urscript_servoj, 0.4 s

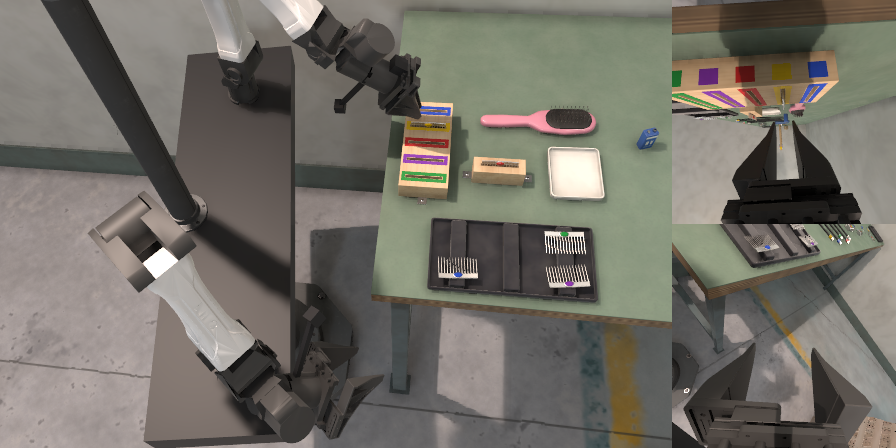R joints -48 -24 174 -1 45 100, 290 -333 60, 77 20 -61, 51 -76 40, 75. L joints 25 -4 140 -10 105 11, 422 169 90, 81 -10 -57, 12 99 -1, 22. Camera 319 -657 1085, -6 50 -86, 100 -3 -9
servoj([-0.8463, -0.4116, 3.0412, -0.0250, 0.7890, 1.7416]) # right
rq_move(0) # right
servoj([0.4390, -0.0682, 2.4504, -0.1803, 1.8279, 0.1949]) # left
rq_move(180) # left

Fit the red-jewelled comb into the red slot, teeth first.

servoj([0.4226, 0.0734, 2.1365, 0.2024, 1.7768, 0.2316]) # left
